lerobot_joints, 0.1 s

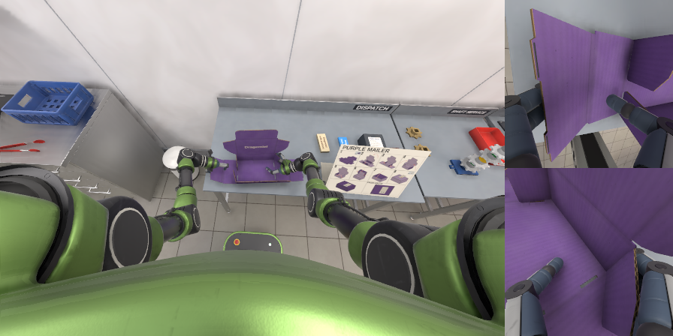R joints 5 22 39 51 -84 -26, 594 -80 32, 53 68 -51, 85 -43 32, 76, tips 0 -47 146, 12 46 147, -12 46 147. L joints 19 9 69 58 -91 68, 514 220 38, 13 -31 -94, 6 -95 32, 46, tips 0 32 129, 12 -32 131, -12 -31 131. Torso joints 759. Base. Camera 94 5 944, 44 3 -90, 7 -100 0
{"right_j1.pos": 5.2, "right_j2.pos": 21.9, "right_j3.pos": 39.1, "right_j4.pos": 51.5, "right_j5.pos": -83.9, "right_j6.pos": -25.8, "right_grip.pos": 60, "right_thumb_x.pos": 0.0, "right_thumb_y.pos": -47.1, "right_thumb_z.pos": 145.6, "right_index_x.pos": 11.5, "right_index_y.pos": 45.9, "right_index_z.pos": 146.9, "right_middle_x.pos": -11.5, "right_middle_y.pos": 46.0, "right_middle_z.pos": 147.0, "left_j1.pos": 18.7, "left_j2.pos": 8.9, "left_j3.pos": 68.7, "left_j4.pos": 57.8, "left_j5.pos": -91.3, "left_j6.pos": 67.6, "left_grip.pos": 36, "left_thumb_x.pos": 0.0, "left_thumb_y.pos": 31.7, "left_thumb_z.pos": 129.1, "left_index_x.pos": 11.5, "left_index_y.pos": -31.6, "left_index_z.pos": 130.9, "left_middle_x.pos": -11.5, "left_middle_y.pos": -30.7, "left_middle_z.pos": 130.6, "t1.pos": 758.6, "forward.pos": 0.0, "left.pos": 0.0, "turn_left.pos": 0.0}

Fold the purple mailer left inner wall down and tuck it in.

{"right_j1.pos": 4.8, "right_j2.pos": 21.6, "right_j3.pos": 38.8, "right_j4.pos": 51.0, "right_j5.pos": -82.2, "right_j6.pos": -26.3, "right_grip.pos": 62, "right_thumb_x.pos": 0.0, "right_thumb_y.pos": -50.7, "right_thumb_z.pos": 145.4, "right_index_x.pos": 11.5, "right_index_y.pos": 43.5, "right_index_z.pos": 147.3, "right_middle_x.pos": -11.5, "right_middle_y.pos": 45.2, "right_middle_z.pos": 147.1, "left_j1.pos": 17.3, "left_j2.pos": 6.8, "left_j3.pos": 72.9, "left_j4.pos": 60.7, "left_j5.pos": -90.9, "left_j6.pos": 68.5, "left_grip.pos": 36, "left_thumb_x.pos": 0.0, "left_thumb_y.pos": 31.6, "left_thumb_z.pos": 129.4, "left_index_x.pos": 11.5, "left_index_y.pos": -30.2, "left_index_z.pos": 131.0, "left_middle_x.pos": -11.5, "left_middle_y.pos": -30.1, "left_middle_z.pos": 131.3, "t1.pos": 758.1, "forward.pos": 0.0, "left.pos": 0.0, "turn_left.pos": 0.0}
